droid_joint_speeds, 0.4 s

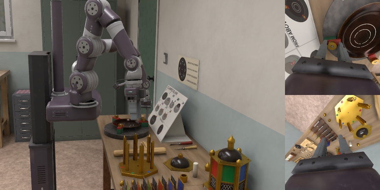R joints 34 12 -10 148 164 -23 -170, 271 -360 1106, 5 -16 -99, 51 85 -12, 40. L joints 8 35 39 84 0 22 65, 444 245 908, 0 0 -100, -96 30 0, 35. Torso joints 807. Base. Camera 25 -1561 1470, 22 95 -22, 98 -21 3

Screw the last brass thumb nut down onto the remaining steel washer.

[0.00, 0.00, 0.00, 0.00, 0.00, 0.00, 0.00, 0.57, 0.01, -0.01, 0.01, 0.01, 0.02, -0.02, 2.20, 0.63, 0.000, 0.000, 0.000, 0.000]
